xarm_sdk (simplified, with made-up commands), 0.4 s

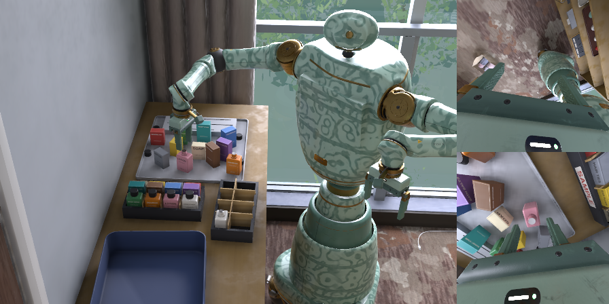R 454 -396 130, 0 0 -100, 94 34 0, 54. L 284 357 217, 0 0 -100, 0 -100 0, 110. Base. Camera 1517 1092 1352, -53 -62 -57, -76 65 0
right.set_servo_cartesian([454.4, -395.5, 129.9, 179.8, 0.0, 109.9])
right.set_gripper_position(419)
left.set_servo_cartesian([284.0, 357.3, 217.0, 180.0, 0.0, 0.1])
left.set_gripper_position(850)
base.move(0.0, 0.0, 0.0)

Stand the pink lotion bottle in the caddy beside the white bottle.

right.set_servo_cartesian([453.6, -398.5, 130.1, 180.1, 0.1, 110.1])
left.set_servo_cartesian([284.2, 357.6, 216.8, 180.0, 0.0, 0.0])
